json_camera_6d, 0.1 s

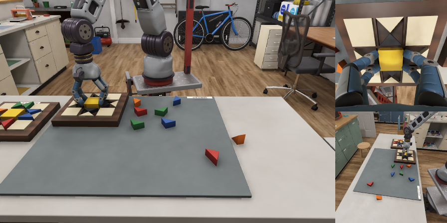R -287 -46 843, 2 86 51, -100 1 2, 51, tips 19 -34 146, 18 33 146, -18 33 147, -18 -34 146. Camera 443, 0 -86 -50
{"arm": {"position": [-0.287, -0.046, 0.843], "rotation": [-0.014, 0.508, -0.861, -1.000, 0.011, 0.023], "gripper": 0.051, "thumb": [0.019, -0.034, 0.146], "index": [0.018, 0.033, 0.146], "middle": [-0.018, 0.033, 0.147], "ring": [-0.018, -0.034, 0.146]}}

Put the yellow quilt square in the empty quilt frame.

{"arm": {"position": [-0.286, -0.046, 0.844], "rotation": [-0.014, 0.490, -0.872, -1.000, -0.005, 0.013], "gripper": 0.037, "thumb": [0.019, -0.032, 0.146], "index": [0.018, 0.030, 0.146], "middle": [-0.018, 0.030, 0.147], "ring": [-0.018, -0.031, 0.146]}}
